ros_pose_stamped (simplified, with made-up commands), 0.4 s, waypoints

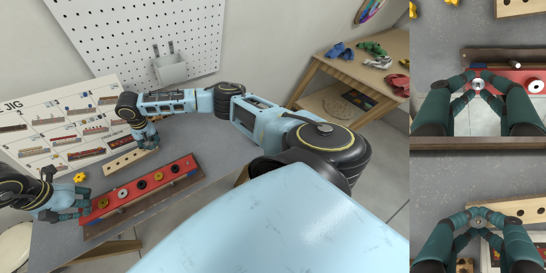R 511 -83 43, 0 0 -100, 20 98 0, 0, tips 19 -4 131, 19 8 131, -19 7 130, -19 -5 129. L 402 187 102, 0 0 -100, -22 -98 0, 7, tips 19 12 131, 19 -12 131, -19 -11 131, -19 11 131. Base. Camera 109 -46 578, 43 -37 -82, -64 -76 0
right_pose: {position: {x: 0.5112, y: -0.0829, z: 0.0426}, orientation: {x: 0.103, y: 0.995, z: -0.002, w: 0.001}}
right_gripper: {position: 0.0000}
right_thumb: {thumb_x: 0.0190, thumb_y: -0.0042, thumb_z: 0.1305}
right_index: {index_x: 0.0186, index_y: 0.0076, index_z: 0.1306}
right_middle: {middle_x: -0.0186, middle_y: 0.0071, middle_z: 0.1297}
right_ring: {ring_x: -0.0186, ring_y: -0.0053, ring_z: 0.1295}
left_pose: {position: {x: 0.4016, y: 0.1873, z: 0.1025}, orientation: {x: -0.994, y: 0.111, z: 0.001, w: 0.002}}
left_gripper: {position: 0.0071}
left_thumb: {thumb_x: 0.0188, thumb_y: 0.0117, thumb_z: 0.1309}
left_index: {index_x: 0.0186, index_y: -0.0116, index_z: 0.1314}
left_middle: {middle_x: -0.0186, middle_y: -0.0113, middle_z: 0.1309}
left_ring: {ring_x: -0.0186, ring_y: 0.0114, ring_z: 0.1313}
base: {forward: 0.0000, left: 0.0000, turn_left: 0.000}

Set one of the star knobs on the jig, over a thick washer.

right_pose: {position: {x: 0.4236, y: -0.1102, z: 0.1043}, orientation: {x: 0.103, y: 0.995, z: 0.002, w: 0.002}}
right_thumb: {thumb_x: 0.0183, thumb_y: 0.0035, thumb_z: 0.1270}
right_index: {index_x: 0.0186, index_y: -0.0043, index_z: 0.1252}
right_middle: {middle_x: -0.0186, middle_y: -0.0031, middle_z: 0.1248}
right_ring: {ring_x: -0.0186, ring_y: 0.0043, ring_z: 0.1249}
left_pose: {position: {x: 0.4848, y: 0.2489, z: 0.1002}, orientation: {x: -0.994, y: 0.111, z: 0.001, w: 0.002}}
left_gripper: {position: 0.0354}
left_thumb: {thumb_x: 0.0188, thumb_y: 0.0262, thumb_z: 0.1307}
left_index: {index_x: 0.0186, index_y: -0.0256, index_z: 0.1313}
left_middle: {middle_x: -0.0186, middle_y: -0.0262, middle_z: 0.1307}
left_ring: {ring_x: -0.0186, ring_y: 0.0264, ring_z: 0.1311}
base: {forward: 0.0001, left: 0.0000, turn_left: 0.000}
